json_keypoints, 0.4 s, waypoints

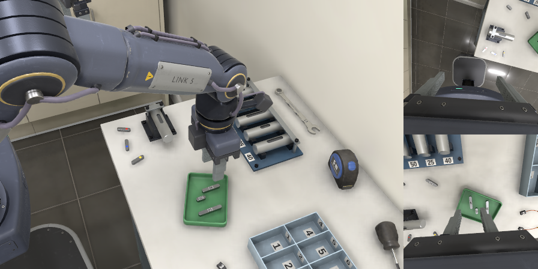R 493 -312 84, 0 0 -100, -17 -99 0, 40. L 377 7 256, 0 0 -100, 0 -100 0, 110. Camera 199 -710 699, 38 57 -73, 84 -54 2
{"right": {"points": [493.5, -311.9, 204.1, 498.4, -282.3, 84.1, 488.3, -341.0, 84.0]}, "left": {"points": [377.4, 7.0, 375.7, 377.2, -57.8, 255.6, 377.2, 72.2, 255.8]}}

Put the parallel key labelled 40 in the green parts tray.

{"right": {"points": [493.2, -312.0, 239.7, 503.8, -248.4, 119.8, 482.1, -374.9, 119.6]}, "left": {"points": [377.2, 7.2, 375.7, 377.1, -57.7, 255.7, 377.1, 72.3, 255.8]}}
